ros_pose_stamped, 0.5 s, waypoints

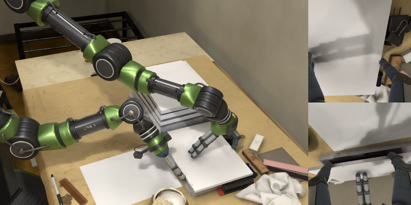R 688 81 815, 38 39 -84, -67 74 4, 126, tips 0 -76 145, 12 74 146, -12 103 128. L 817 194 810, 1 0 -100, 76 65 1, 126, tips 0 56 147, 12 -103 128, -12 -103 128. Camera 933 -809 1754, -27 75 -61, 93 37 4
right_pose: {position: {x: 0.6879, y: 0.0806, z: 0.8150}, orientation: {x: -0.338, y: 0.897, z: 0.122, w: 0.257}}
right_gripper: {position: 0.1261}
right_thumb: {thumb_x: 0.0000, thumb_y: -0.0764, thumb_z: 0.1446}
right_index: {index_x: 0.0115, index_y: 0.0741, index_z: 0.1463}
right_middle: {middle_x: -0.0115, middle_y: 0.1034, middle_z: 0.1280}
left_pose: {position: {x: 0.8174, y: 0.1940, z: 0.8104}, orientation: {x: 0.416, y: 0.909, z: 0.001, w: 0.005}}
left_gripper: {position: 0.1261}
left_thumb: {thumb_x: 0.0000, thumb_y: 0.0560, thumb_z: 0.1467}
left_index: {index_x: 0.0115, index_y: -0.1033, index_z: 0.1280}
left_middle: {middle_x: -0.0115, middle_y: -0.1033, middle_z: 0.1280}

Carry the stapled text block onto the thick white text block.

right_pose: {position: {x: 0.6885, y: 0.0918, z: 0.8131}, orientation: {x: -0.333, y: 0.896, z: 0.124, w: 0.267}}
right_thumb: {thumb_x: 0.0000, thumb_y: -0.0772, thumb_z: 0.1447}
right_index: {index_x: 0.0115, index_y: 0.0753, index_z: 0.1464}
right_middle: {middle_x: -0.0115, middle_y: 0.1031, middle_z: 0.1281}
left_pose: {position: {x: 0.8086, y: 0.1948, z: 0.8044}, orientation: {x: 0.416, y: 0.909, z: -0.002, w: 0.002}}
left_thumb: {thumb_x: 0.0000, thumb_y: 0.0329, thumb_z: 0.1435}
left_index: {index_x: 0.0115, index_y: -0.1033, index_z: 0.1275}
left_middle: {middle_x: -0.0115, middle_y: -0.1033, middle_z: 0.1275}
